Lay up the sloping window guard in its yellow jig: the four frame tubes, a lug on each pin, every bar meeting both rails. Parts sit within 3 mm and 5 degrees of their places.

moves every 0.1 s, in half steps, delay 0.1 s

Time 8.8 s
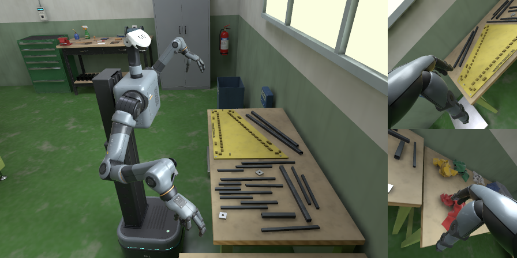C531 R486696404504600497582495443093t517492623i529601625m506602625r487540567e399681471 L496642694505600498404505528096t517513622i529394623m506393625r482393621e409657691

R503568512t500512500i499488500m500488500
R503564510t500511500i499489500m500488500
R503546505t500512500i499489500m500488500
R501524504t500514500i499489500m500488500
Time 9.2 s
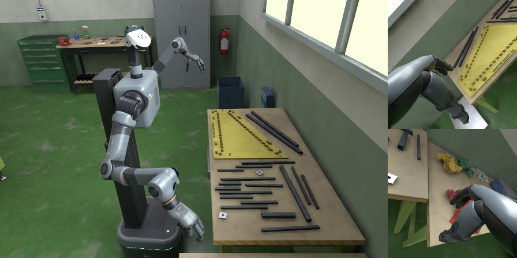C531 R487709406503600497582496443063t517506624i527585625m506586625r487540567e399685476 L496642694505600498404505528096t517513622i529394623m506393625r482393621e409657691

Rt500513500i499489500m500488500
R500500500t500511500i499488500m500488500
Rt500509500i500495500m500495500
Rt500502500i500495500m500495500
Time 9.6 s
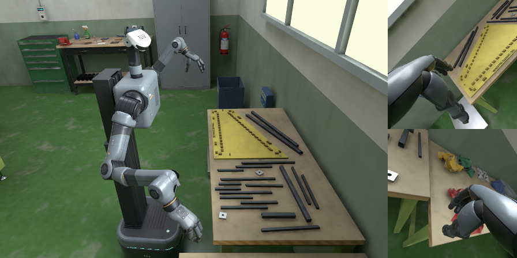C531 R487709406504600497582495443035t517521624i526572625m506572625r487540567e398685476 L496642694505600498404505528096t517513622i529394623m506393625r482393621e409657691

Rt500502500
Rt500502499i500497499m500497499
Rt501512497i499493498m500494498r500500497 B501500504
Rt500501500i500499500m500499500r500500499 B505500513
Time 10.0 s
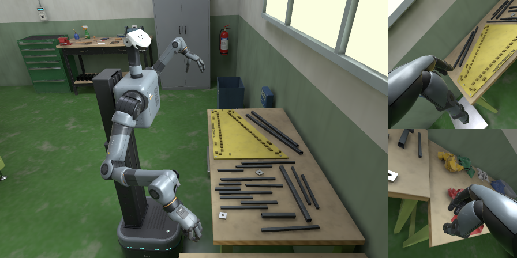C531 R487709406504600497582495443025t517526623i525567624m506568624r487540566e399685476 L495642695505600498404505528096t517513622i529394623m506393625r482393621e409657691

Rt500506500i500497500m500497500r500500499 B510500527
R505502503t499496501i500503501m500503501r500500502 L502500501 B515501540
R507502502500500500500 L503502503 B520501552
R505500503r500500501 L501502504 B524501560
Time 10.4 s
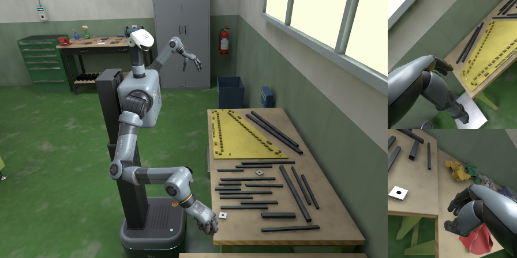C531 R511710416504600498588495453025t517526623i525568625m506569624r487540567e416685476 L487641703505600499402505517096t517513622i529394623m506393625r482393621e402657690

B526502567
Ri500501500 L498500501 B528502572
R502498501 B529502574
B530502573
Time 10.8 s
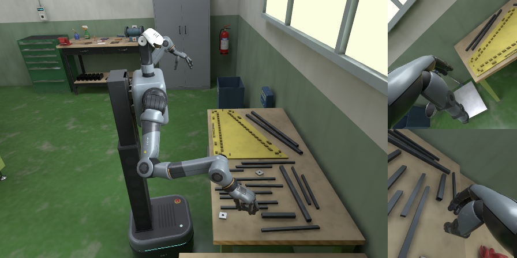C531 R549710438505600499595495470028t517525623i526569625m506570624r487540567e440685478 L472641716505600500400505498096t517513622i529394623m506393625r482393621e392657687

R501500502 B529502574
B527502569
B525502562
B521501553
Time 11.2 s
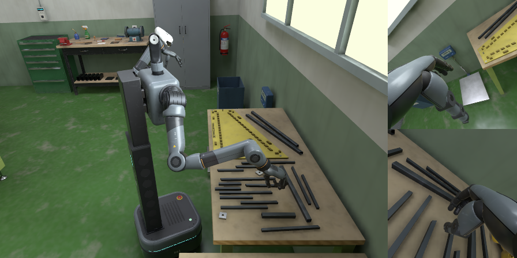C531 R591710477505600500600495494028t517525623i526569625m506570624r487540567e480685491 L450642728505600501403505474096t517513622i529394623m506393625r482393621e378657679

R497498497 L500500500 B517501542
B512501530
R497500497 L499498498 B507501518
R497500497 L499498498
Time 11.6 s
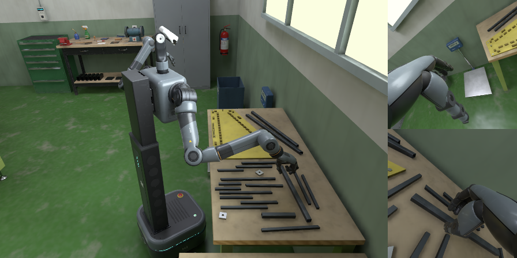C531 R606710495505600500600495504028t517525623i526569625m506570624r487540567e493685498 L441642731505600501406505465096t517513622i529394623m506393625r482393621e373657676

R497500495 L499498498
hold
hold
L502500499
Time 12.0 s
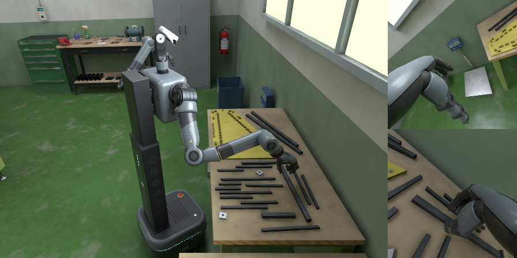C531 R605710494505600500600495503028t517525623i526569625m506570624r487540567e493685498 L440641731505600501406505465096t517513622i529394623m506393625r482393621e373657676

hold
hold
hold
R502498491
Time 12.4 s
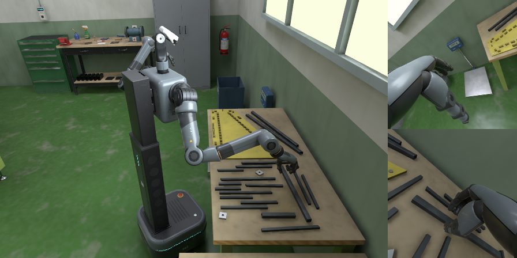C531 R605710494505600500600495504028t517525623i526569625m506570624r487540567e493685498 L441641731505600501406505465096t517513622i529394623m506393625r482393621e373657676

R505498480
R511498454
R517500431500502500500
R519508425
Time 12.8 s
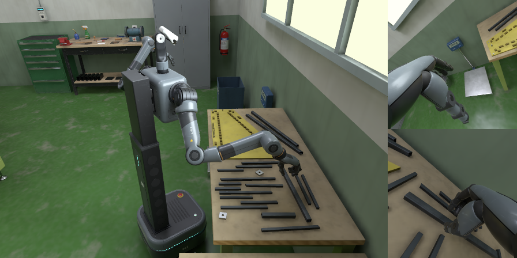C531 R608709485505600500600495503028t517525623i526569625m506570624r487540567e495683495 L440642731505600501407505465096t517513622i529394623m506393625r482393621e373657676

R515516432500502500500
R509522456
R503522481
R500514494 L501500502
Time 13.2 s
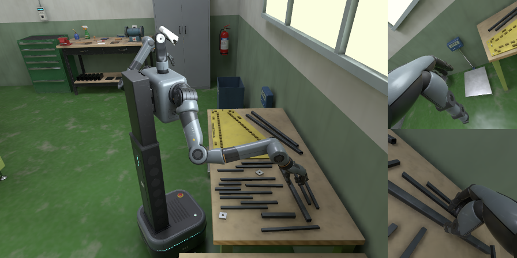C531 R610713475504600501600496502028t517525623i526569625m506570624r487540567e498681494 L441641731505600501406505465096t517513622i529394623m506393625r482393621e373657676

hold
hold
hold
R501512502
R501522502498502501500
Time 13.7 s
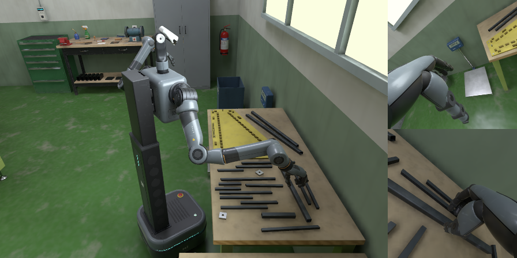C531 R610714475505600500600495502028t517525623i526569625m506570624r487540567e498681494 L441641731505600501407505465096t517513622i529394623m506393625r482393621e373657676

R501530502
R500532500
R500530500
R501524502
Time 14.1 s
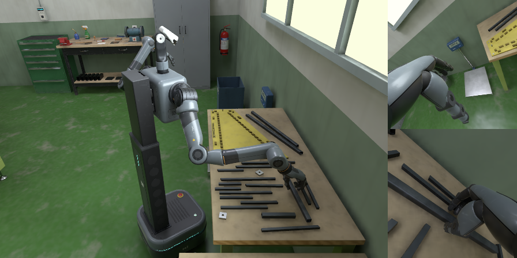C531 R610720475504600499600496501028t517525623i526569625m506570624r487540567e498682495 L441641731505600501406505465096t517513622i529394623m506393625r482393621e373657676

R501514502
hold
hold
Rt501499501
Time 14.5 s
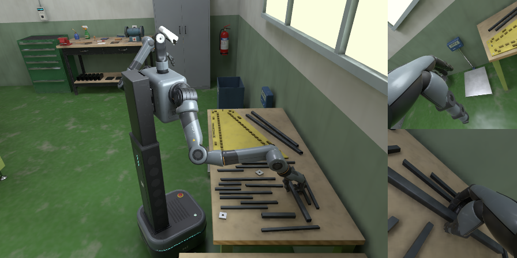C531 R610723475505600499600495502028t516525623i526569625m506570624r487540567e498683496 L441641731505600501406505465096t517513622i529394623m506393625r482393621e373657676

Rt501501501i500497500m500498500
R500506500t500504500i500495500m500495500
Rt500505500i500495500
R500508500t500505500i500495500m500495500
Rt501505500i500500499m500501500
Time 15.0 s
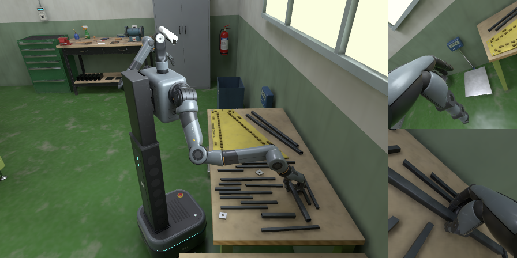C531 R610723475504600499600496502022t516526624i525565625m506565625r487540567e498683496 L440642731505600501406505465096t517513622i529394623m506393625r482393621e373657676

Rt501506500i500501500 L501500498
Rt501507500m500502500
Rt501507499
Rt500508499 L504498499
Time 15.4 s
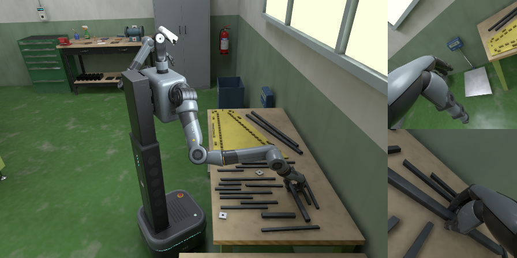C531 R610723475504600499600496502021t516529625i525566625m506566625r487540567e498683496 L440642731505600501406505465096t517513622i529394623m506393625r482393621e373657676

Rt500504499i500499500
Rt501513496i500494498m500495498r500500499
Rt503525491i499488496m500489496r500500497
Rt505536483i499482494m500484493
Rt506537482i498481493m500484493r500500497
Rr500500497
R502502499r500500497
R502496499r500500497
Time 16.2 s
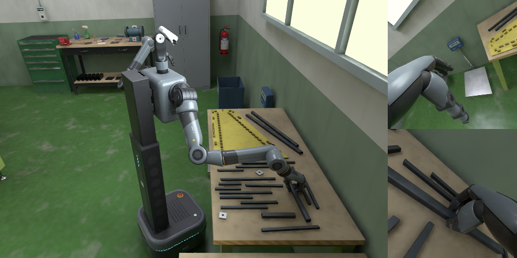C531 R610723475504600499600496502014t516534623i525564624m506564624r487540562e498683496 L440642731505600501407505465096t517513622i529394623m506393625r482393621e373657676

R501482498r500500497
R499466496 L502500499
R499458498r500501498
R498462501
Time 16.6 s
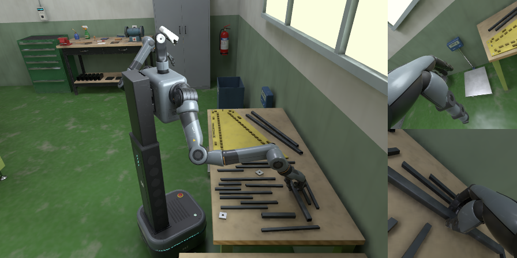C531 R610719475504600499600496502014t516534623i525564624m506564624r487540559e498682495 L441641731505600501406505465096t517513622i529394623m506393625r482393621e373657676

R500476500
R500490500r500501499
hold
hold
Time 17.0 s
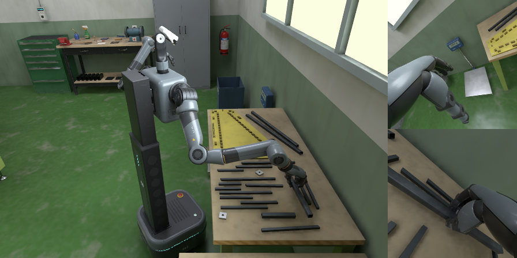C531 R610715475504600499600496502014t516534623i525564624m506564624r487542557e498681494 L441641731505600501406505465096t517513622i529394623m506393625r482393621e373657676

R497490505500498500500
R495480512500494500500
R488472524499486498500
R480470541499478498500
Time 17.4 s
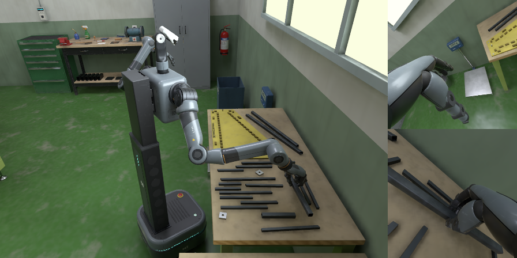C531 R609713477505600499600495505014t516534623i525564624m506564624r487542557e497681493 L441641731505600501406505465096t517513622i529394623m506393625r482393621e373657676

R472476557500470500500
R466486569501464502500 L496500501
R464494574500460500500
R462496576500458500500
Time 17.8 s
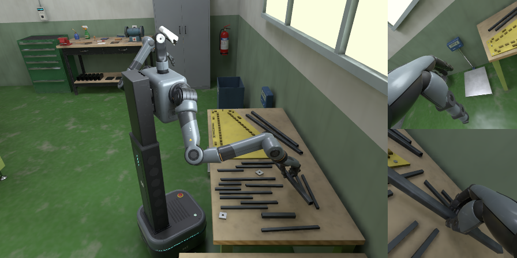C531 R603709489505600500596495528014t516534623i525564624m506564624r487542557e491680492 L441641731505600501406505465096t517513622i529394623m506393625r482393621e373657676

R462498576501458502500
R462498574501460502500
R462498576502460499500
R462498576500458500500
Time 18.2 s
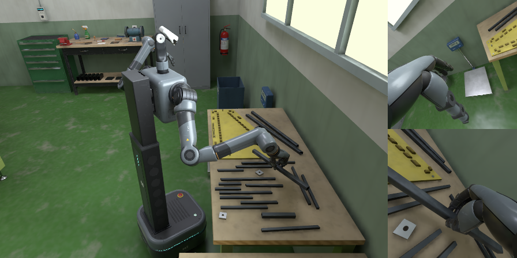C531 R595708506505600501583495555014t516534623i525564624m506564624r487542557e487680491 L441641731505600501406505465096t517513622i529394623m506393625r482393621e373657676

R462498576501458502500
R462498574501460502500
R462498574500460500500
R462498574500460500500 L500500500
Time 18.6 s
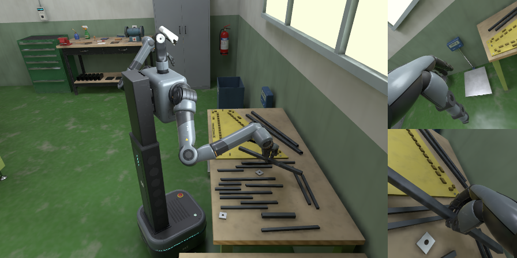C531 R587709522504600502562496578014t516534623i525564624m506564624r487542557e486679490 L441641731505600501406505465096t517513622i529394623m506393625r482393621e373657676

R462498574501458502500
R464498574502458501500
R464498574502460499500e516504506
R464498574500462500500
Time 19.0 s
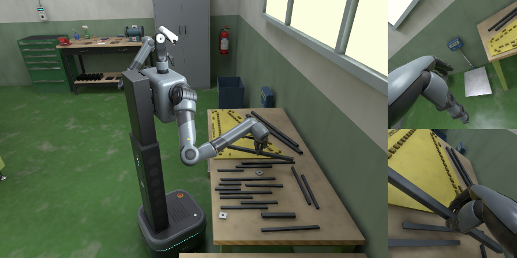C531 R578709538503600503535496593014t516534623i525564624m506564624r487542557e488679490 L441641731505600501406505465096t517513622i529394623m506393625r482393621e373657676

R467500571501462502500
R469504564501466502500
R477508547500474500500
R485510529500484500500 L500500500
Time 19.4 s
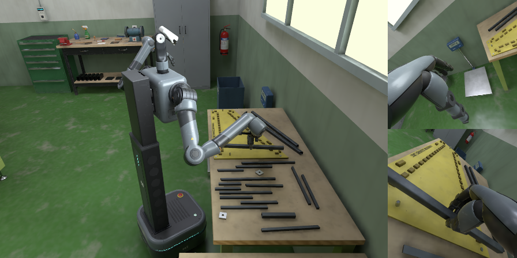C531 R571710553502600503509496599014t516534623i525564624m506564624r487542557e493679491 L441641731505600501406505465096t517513622i529394623m506393625r482393621e373657676

R491508513500492500500
R497506505
hold
hold
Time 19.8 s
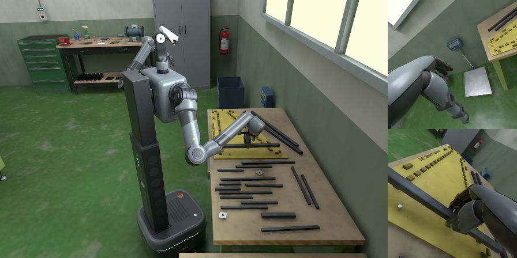C531 R570712556502600503504497600014t516534623i525564624m506564624r487542557e494679491 L441641731505600501406505465096t517513622i529394623m506393625r482393621e373657676

R500498500502500499500 L498500501
hold
hold
R501506498498500501500
